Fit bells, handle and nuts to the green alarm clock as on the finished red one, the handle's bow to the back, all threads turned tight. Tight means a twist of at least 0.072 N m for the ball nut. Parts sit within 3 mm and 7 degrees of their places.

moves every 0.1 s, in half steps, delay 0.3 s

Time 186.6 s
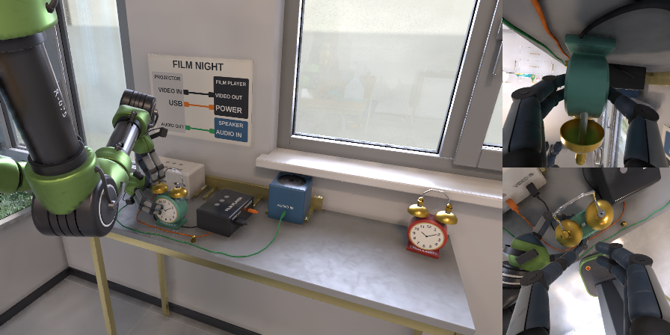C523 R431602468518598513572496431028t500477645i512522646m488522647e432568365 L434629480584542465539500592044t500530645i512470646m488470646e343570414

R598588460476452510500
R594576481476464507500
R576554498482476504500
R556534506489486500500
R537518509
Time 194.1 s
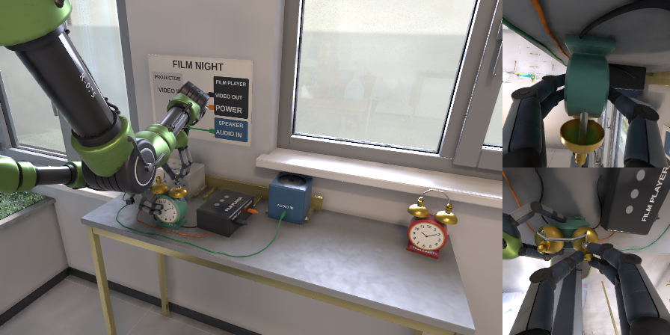C523 R447602474505600496597494475003t500489645i512510646m488508647e441559389 L434629480584542465539500592044t500530645i512470646m488470646e343570414

R499500499
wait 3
R500502500
R500506500
R501510499
R501510499
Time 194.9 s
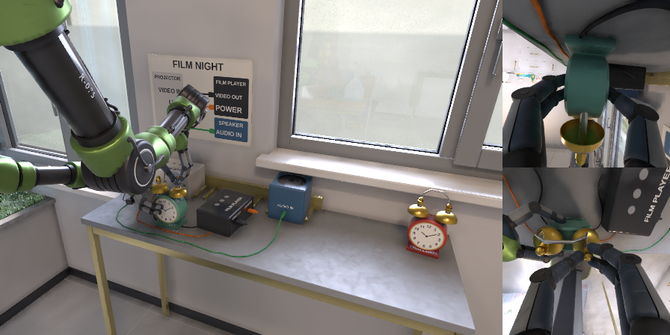C523 R446603474505600496597494475003t500489645i512510646m488508647e441559389 L434629480584542465539500592044t500530645i512470646m488470646e343570414

R501510499
R500510500
R499508499
hold
hold
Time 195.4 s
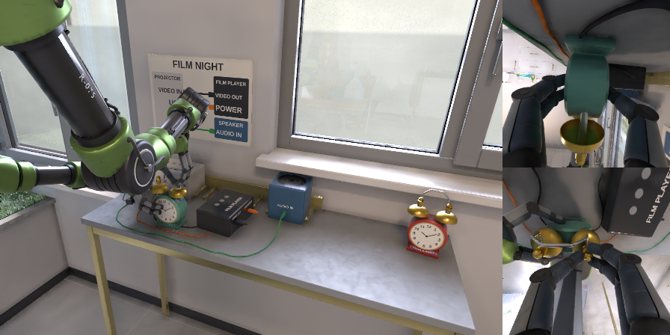C523 R447605474505600496597494475003t500489645i512510646m488508647e441559389 L434629480584542465539500592044t500530645i512470646m488470646e343570414

Rt500503499i500497499m500497499
Rt500499500i500499500m500500501
R500502497507488502500t500498500i500501500m500502500
R501504496516474502500t500497500i500503500m500503500
R502504493527454505500t500497500i500504500m500504500
R502504493532444508500t500497500i500504500m500504500
R502502493535438508500m500505500
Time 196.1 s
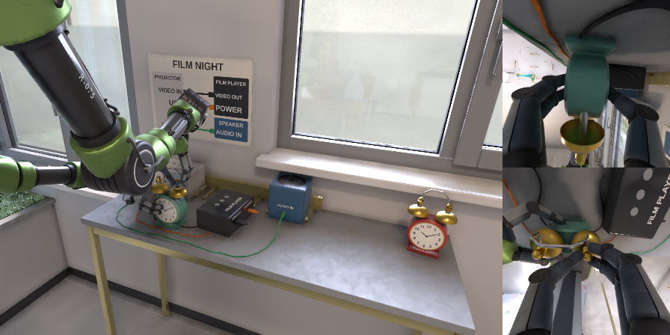C523 R447606474505600498598495479006t500487645i512511646m488509647e441559388 L434629480584542464539500592044t500530645i512470646m488470646e343570414

R503502494532442508500
R501502496524458505500i500501500
hold
hold
hold
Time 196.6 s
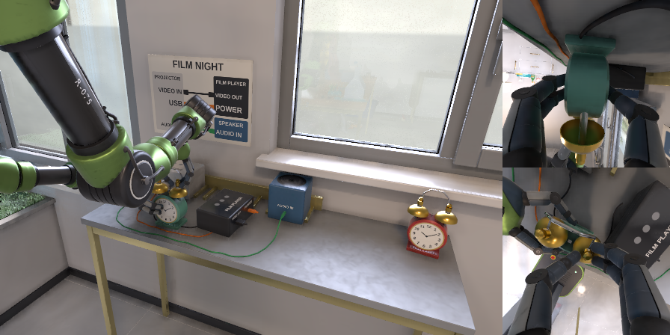C523 R447607474496597522598500518015t500483645i512515646m488515647e442562383 L434629480584542465539500592044t500530645i512470646m488470646e343570414

hold
R500498500t500504500i500495500m500494500
R500496500499502501500
Rt500504500m500494499
R499498499501508501500t500505500i500495500
R497500500500542500500t500501500i500499500m500498499
R496500501500584500500t500504498i500497498m500496498
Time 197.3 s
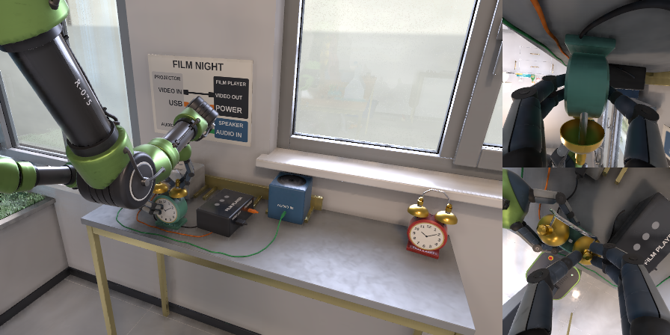C523 R447607474494597525597500524009t500486645i512512647m488512647e442562382 L434629480584542465539500592044t500530645i512470646m488470646e343570414

R494500503500618500500t500508496i500495497m500492497
R496500501501630499500t500511495i500493497m500491497
R496498501501632499500
R497498503503626500500t500507498i500496499m500494498
R497496503503590500500t500502499i500499499m500498499
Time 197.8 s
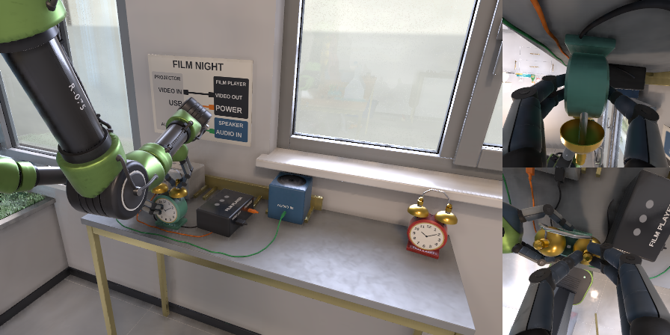C523 R447607474504597524599500484005t500488645i512509646m488510646e439565375 L434629480584542465539500592044t500530645i512470646m488470646e343570414

R497498500503540500500t500499500i500501500m500501500
R500498497501472499500t500498500i500502500m500502500
R501500496501416499500t500497500i500502500m500503500
R503500494500382500500
R504498496501370501500
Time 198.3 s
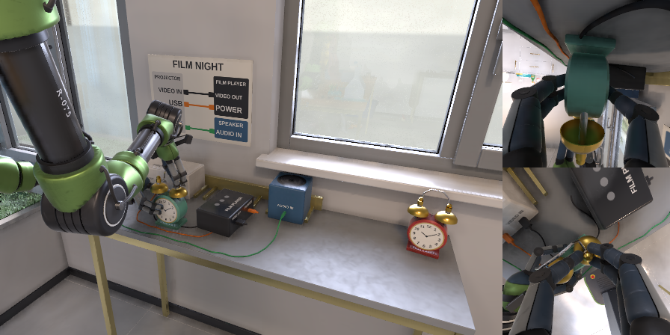C523 R446607475520597515560500420006t500488645i512510646m488510647e434567368 L434629480584542464539500592044t500530645i512470646m488470646e343570414

R504498496501366501500t500501500
R504498499500372503500t500503501i500497501m500495500
R503498497500410503500t500504501i500496501
R501498499499454501500t500505500i500495500m500497500
Rt500500499i500494499m500500499
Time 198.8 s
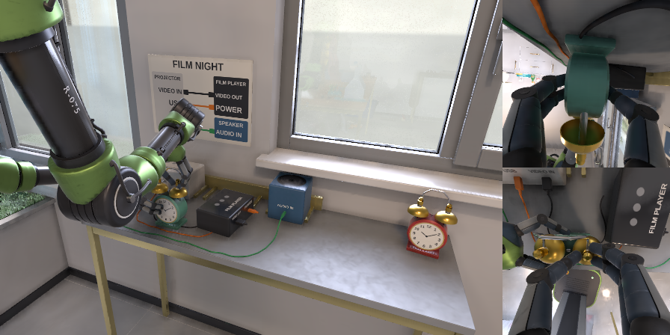C523 R447607474505597526599499484011t500485645i512512646m488513647e439565374 L434629480584542465539500592044t500530645i512470646m488470646e343570414

R499498499499504499500t500504498i500497498m500496498
R497500500497542500500t500508496i500495497m500492497
R496500501500584500500t500510496i500495497
R496500501500618500500t500509497
R496498501500630500500i500495498
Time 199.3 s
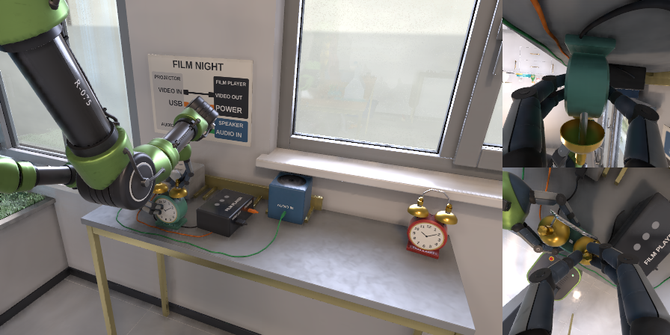C523 R447607474494597525597500522006t500487646i512509647m488511647e442562382 L434629480584542465539500592044t500530645i512470646m488470646e343570414

R497498503500632500500i500494498
R497498503503626500500m500493498
R499498501504590499500t500506497i500497498m500496498
R499498499504540499500t500500499i500503499m500501499
R500498497501472499500t500496500i500506500m500505500
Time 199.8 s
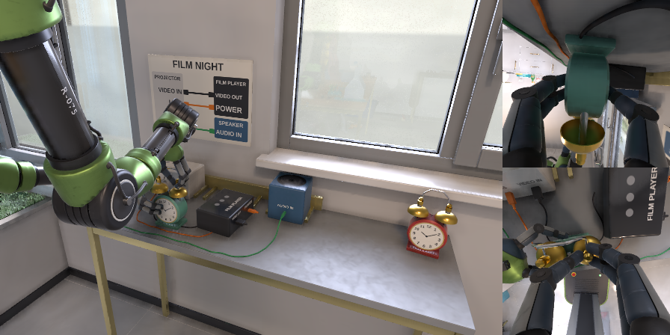C523 R446607474513597520585499448003t500489645i512508646m488510646e437567371 L434629480584542465539500592044t500530645i512470646m488470646e343570414

R501498496500416500500t500495500i500506500m500505500
R503498494500382500500i500505500m500505500
R504500496501368501500i500502500m500502500
R504500496501366501500
R504498499500372503500t500503500i500497500m500496500
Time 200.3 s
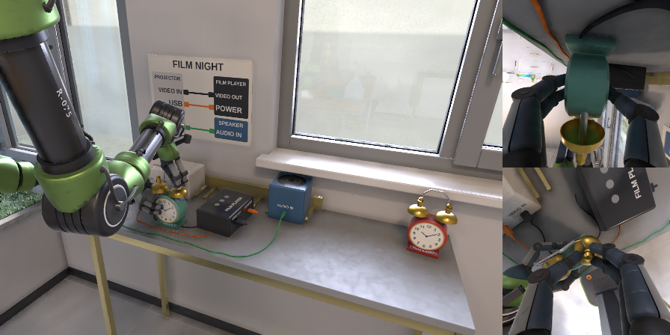C523 R446607474518597518574499432011t500485645i512514646m488513646e435567368 L434629480584542464539500592044t500530645i512470646m488470646e343570414

R503498497499410501500t500504500i500496500
R501498499t500504500i500496500m500495500
Rt500504500i500496500m500495500
R499498499500504500500t500504500i500496500m500501500
R499500499500542500500t500499500i500496500m500501500
